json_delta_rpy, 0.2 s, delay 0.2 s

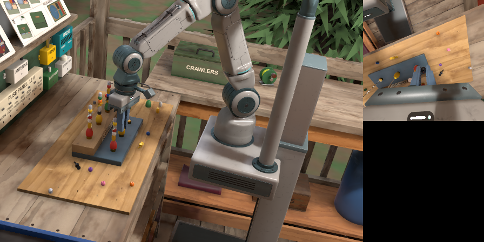R 389 313 163, 0 1 -100, 19 98 1, 12. Base. Camera -1 1448 865, 16 -86 -48, -96 -25 14

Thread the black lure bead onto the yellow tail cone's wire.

{"arm": {"position": {"x": 15.0, "y": -42.2, "z": 7.6}, "rotation": {"roll": 0.3, "pitch": -0.1, "yaw": 6.0}, "grip": 0.00}}
